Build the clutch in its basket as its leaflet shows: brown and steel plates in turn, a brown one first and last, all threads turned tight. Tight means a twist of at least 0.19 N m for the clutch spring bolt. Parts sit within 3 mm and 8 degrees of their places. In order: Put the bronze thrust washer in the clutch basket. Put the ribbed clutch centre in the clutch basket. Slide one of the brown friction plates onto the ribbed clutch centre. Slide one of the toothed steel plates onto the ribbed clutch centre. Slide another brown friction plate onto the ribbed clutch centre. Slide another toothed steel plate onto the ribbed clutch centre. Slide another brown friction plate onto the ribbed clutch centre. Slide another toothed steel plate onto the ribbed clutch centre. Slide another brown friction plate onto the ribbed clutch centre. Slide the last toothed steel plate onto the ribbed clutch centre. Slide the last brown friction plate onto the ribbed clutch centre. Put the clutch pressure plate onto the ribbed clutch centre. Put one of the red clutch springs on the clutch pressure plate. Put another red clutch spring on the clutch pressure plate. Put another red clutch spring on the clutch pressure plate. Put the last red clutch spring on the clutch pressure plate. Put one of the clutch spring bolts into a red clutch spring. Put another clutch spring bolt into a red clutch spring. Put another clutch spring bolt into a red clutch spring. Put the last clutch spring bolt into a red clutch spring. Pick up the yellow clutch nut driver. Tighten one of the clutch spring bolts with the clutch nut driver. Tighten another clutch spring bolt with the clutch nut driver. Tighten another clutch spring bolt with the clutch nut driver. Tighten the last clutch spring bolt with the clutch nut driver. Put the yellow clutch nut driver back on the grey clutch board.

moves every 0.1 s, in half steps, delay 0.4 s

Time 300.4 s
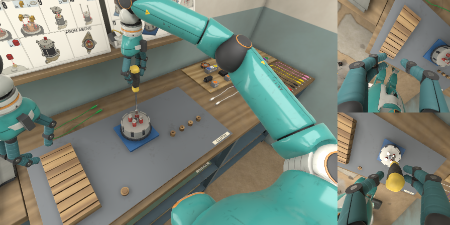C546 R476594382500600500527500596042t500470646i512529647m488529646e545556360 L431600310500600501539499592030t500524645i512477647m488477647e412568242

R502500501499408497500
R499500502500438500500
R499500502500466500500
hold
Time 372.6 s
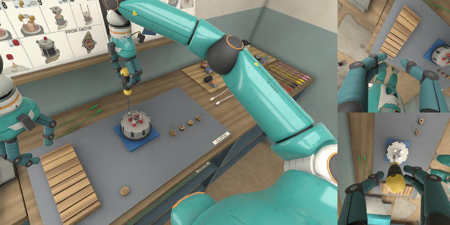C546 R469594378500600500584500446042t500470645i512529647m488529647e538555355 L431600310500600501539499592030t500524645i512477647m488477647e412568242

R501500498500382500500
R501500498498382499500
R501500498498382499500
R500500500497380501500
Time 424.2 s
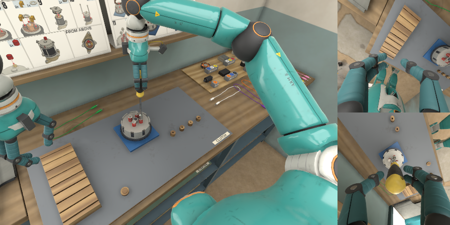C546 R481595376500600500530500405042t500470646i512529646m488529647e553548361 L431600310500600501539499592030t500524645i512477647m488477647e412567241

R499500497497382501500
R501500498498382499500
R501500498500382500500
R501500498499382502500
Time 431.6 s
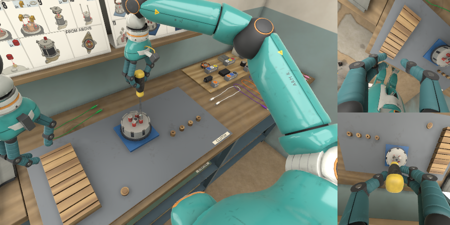C546 R481594376500600499433500426022t500481645i512521646m488519646e553545359 L431600310500600501539499592030t500524645i512477647m488477647e412567241

R496498498499396502500t500497500i500504500m500504500
R496500498499384502500t500493500i500507500m500508500
R498502499500382500500i500504500
R496500498500382500500
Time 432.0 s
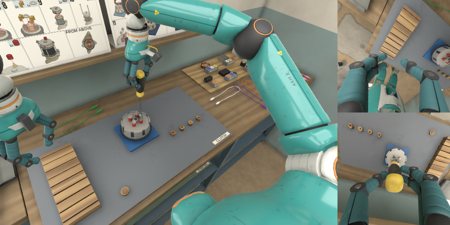C546 R481594376500600499450500414026t500478645i512523646m488520647e553546360 L431600310500600501539499592030t500524645i512477647m488477647e412567242

R495500498499382502500t500498500
R496500498499380502500
R497500497500380500500
R497500497500380500500e496504500
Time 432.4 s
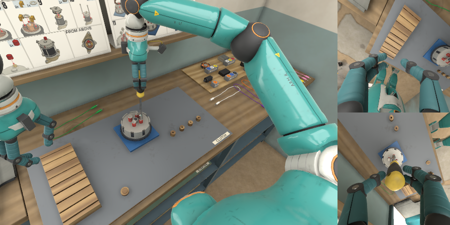C546 R480594376500600500529500404038t500472645i512528647m488527647e552548361 L431600310500600501539499592030t500524645i512477647m488477647e412567242

R497498497498382499500i500501500
R499498497500382500500
R501502498500380500500
R503500499500380500500
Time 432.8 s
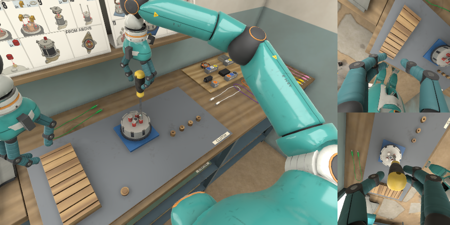C546 R480594376500600500593500462041t500470645i512528647m488529647e552551362 L431600310500600501539499592030t500524645i512477647m488477647e412567242

R501500498498380499500
R501498498498380499500
R501500498497380501500
R502500501497382501500
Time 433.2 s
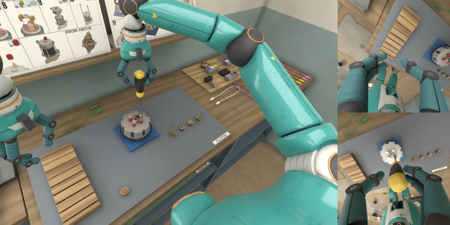C546 R479594375500600500588500548042t500470645i512529647m488529647e551553362 L431600310500600501539499592030t500524645i512477647m488477647e412567241

R504500502500386500500
R503500499500408500500
R500500500500436500500
R500500500500466500500
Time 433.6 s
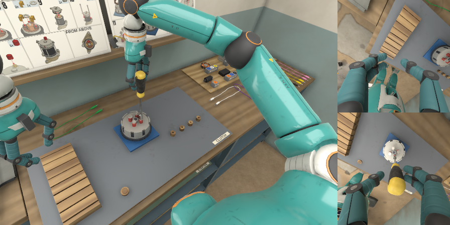C546 R479594374500600500518500598042t500470645i512529647m488529647e551555363 L431600310500600501539499592030t500524645i512477647m488477647e412567241

hold
hold
hold
Rt500505500i500495500m500495500
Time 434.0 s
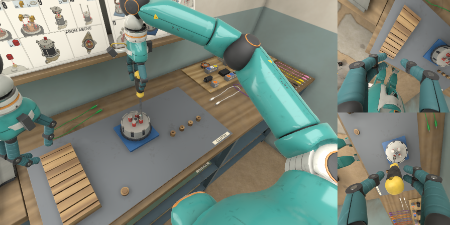C546 R480594375500600500452500588042t500470645i512529647m488529647e551556363 L431600310500600501539499592030t500524645i512477647m488477647e412567241

hold
Rt500505500i500495500m500495500
Rt500505500i500495500m500495500
Rt500505500i500495500m500495500
Rt500499500i500495500m500499500
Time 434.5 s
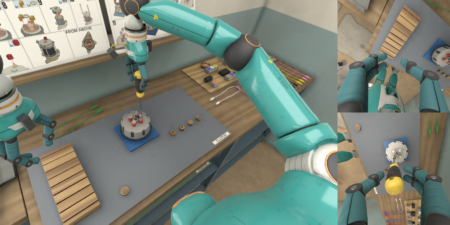C546 R480594375500600500448500585040t500471645i512528647m488528647e551557363 L431600310500600501539499592030t500524645i512477647m488477647e412567241

Rt500499500i500495500
Ri500495500
Ri500495500
Ri500495500
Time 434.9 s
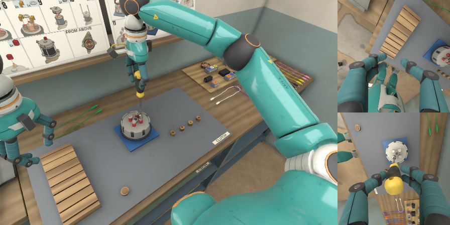C546 R480594375500600500448500585029t500477646i512522647m488523647e551557363 L431600310500600501539499592030t500524645i512477647m488477647e412567241

Ri500495500
Rt500504499i500499499m500497499
Rt500505499i500499499
hold
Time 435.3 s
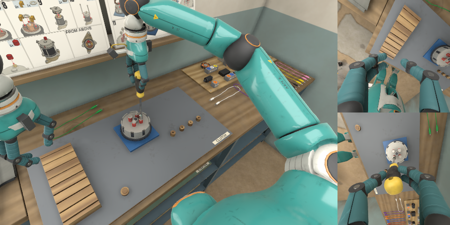C546 R480594375500600500448500585028t500476646i512517647m488523647e551556363 L431600310500600501539499592030t500524645i512477647m488477647e412567241

R500494500i500498499m500497499
R500482500i500497499
R505472498500508500500t500504499m500496499e503474493
R517470492500522500500e518464495
R533480484500544500500e538470504
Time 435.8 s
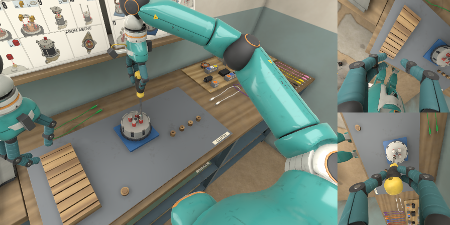C546 R480594375500600500448500585026t500477646i512516647m488523647e551557363 L431600310500600501539499592030t500524645i512477647m488477647e412567241

R550494477500566500500t500505498i500497499e560482514
R558510474500580500500t500506498i500496499m500495499e566494519
R558522474500588500500e570496516
R558530474500590500500
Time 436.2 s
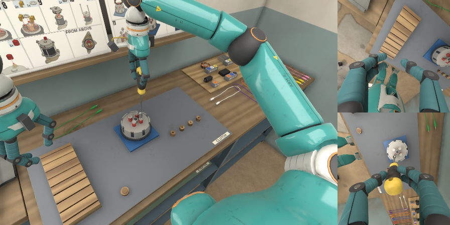C546 R482589373500600500458500591025t500477646i512515646m488523646e552552362 L431600310500600501539499592030t500524645i512477647m488477647e412567242

R559532472500590500500
R558534474498588499500
R556534473498588499500
R556536473501590498500e555494499
